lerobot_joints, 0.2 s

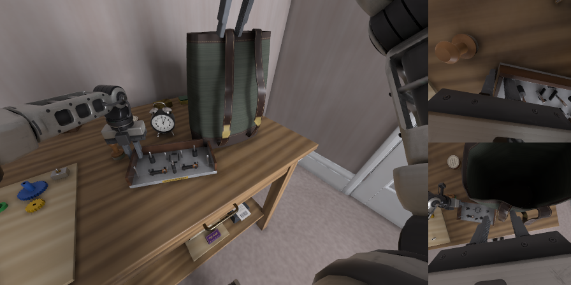R joints 125 39 -83 70 97 -106 25, 518 -254 1164, 38 6 -92, 16 -99 0, 44. L joints 93 0 -107 37 -75 83 -156, 591 58 812, -1 0 -100, -20 -98 0, 20. Torso joints 290. Base. Head -24 38. Camera 119 -35 1176, 72 -32 -62, -41 -91 0
{"right_j1.pos": 124.7, "right_j2.pos": 39.3, "right_j3.pos": -82.8, "right_j4.pos": 70.2, "right_j5.pos": 97.2, "right_j6.pos": -105.7, "right_j7.pos": 24.6, "right_grip.pos": 40, "left_j1.pos": 92.8, "left_j2.pos": 0.4, "left_j3.pos": -106.5, "left_j4.pos": 36.7, "left_j5.pos": -74.7, "left_j6.pos": 83.0, "left_j7.pos": -156.5, "left_grip.pos": 18, "t1.pos": 290.5, "forward.pos": 0.0, "left.pos": 0.0, "turn_left.pos": 0.0, "pan.pos": -23.9, "tilt.pos": 38.1}

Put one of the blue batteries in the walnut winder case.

{"right_j1.pos": 124.7, "right_j2.pos": 39.2, "right_j3.pos": -82.8, "right_j4.pos": 69.9, "right_j5.pos": 97.2, "right_j6.pos": -105.8, "right_j7.pos": 24.4, "right_grip.pos": 40, "left_j1.pos": 92.8, "left_j2.pos": 0.4, "left_j3.pos": -106.5, "left_j4.pos": 36.6, "left_j5.pos": -74.6, "left_j6.pos": 83.1, "left_j7.pos": -156.5, "left_grip.pos": 18, "t1.pos": 290.4, "forward.pos": -0.1, "left.pos": -0.1, "turn_left.pos": 0.0, "pan.pos": -23.9, "tilt.pos": 38.1}
